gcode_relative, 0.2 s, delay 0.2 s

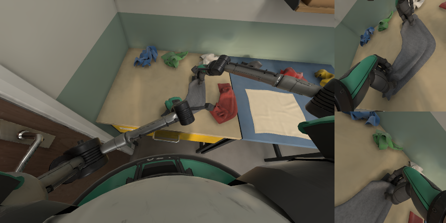R 562 -266 806, 0 0 -100, 100 2 0, 31, tips 14 24 124, 21 70 125, 4 70 125, -13 70 121, -27 73 110. L 361 -98 810, 0 -1 -100, -100 -5 0, 32, tips 15 -23 124, 21 -70 125, 4 -70 125, -13 -71 122, -27 -73 109. Base. Head -8 57. Camera 103 -9 1320, 46 -7 -88, -13 -99 1

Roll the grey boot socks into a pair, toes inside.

T1 G91 G1 X-6.6 Y1.6 Z16.6 A0.0 B0.0 C1.3 S37.9
T1 M100 (thumb) -0.9 -1.4 0.0
T1 M100 (index) 0.1 1.9 0.0
T1 M100 (middle) 0.0 1.9 0.0
T1 M100 (little) 0.0 1.8 0.0
T2 G91 G1 X1.0 Y7.8 Z17.3 A0.0 B0.0 C-2.0 S38.3
T2 M100 (thumb) -0.1 2.7 0.0
T2 M100 (index) 0.0 -1.8 0.0
T2 M100 (middle) 0.0 -1.8 0.0
T2 M100 (ring) 0.0 -3.0 0.0
T2 M100 (little) 0.0 -1.8 0.0
